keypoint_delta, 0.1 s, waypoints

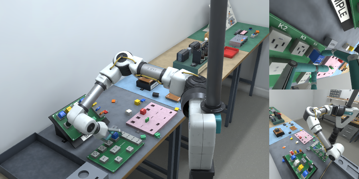R -126 1068 1294, 38 72 58, 35 -69 63, 48, tips 0 34 178, 25 14 200, -25 14 200. Base. Camera 1118, -1 52 86, 100 2 0

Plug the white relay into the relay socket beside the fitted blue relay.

R500501500499502497502496503t500500500i500500500m500499501 B500500500
